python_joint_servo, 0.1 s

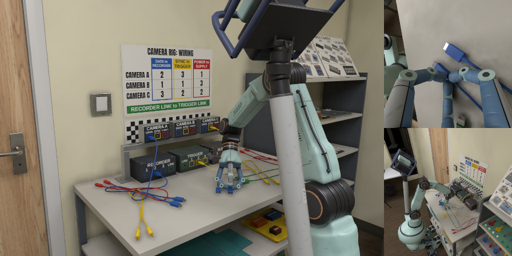R joints 10 8 112 21 78 24, 314 28 856, -40 38 -83, 60 -58 -56, 6, tips 0 -11 131, 9 5 131, -10 5 132. Torso joints 91. Base. Camera -403 773 1296, 77 -61 -20, -62 -79 0
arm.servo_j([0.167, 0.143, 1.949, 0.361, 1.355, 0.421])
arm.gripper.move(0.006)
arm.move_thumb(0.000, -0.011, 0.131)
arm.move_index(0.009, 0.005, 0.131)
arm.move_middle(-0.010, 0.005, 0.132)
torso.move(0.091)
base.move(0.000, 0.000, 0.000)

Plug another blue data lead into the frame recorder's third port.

arm.servo_j([0.170, 0.131, 1.940, 0.361, 1.376, 0.425])
arm.gripper.move(0.000)
arm.move_thumb(0.000, -0.010, 0.131)
arm.move_index(0.004, 0.003, 0.128)
arm.move_middle(-0.005, 0.003, 0.129)
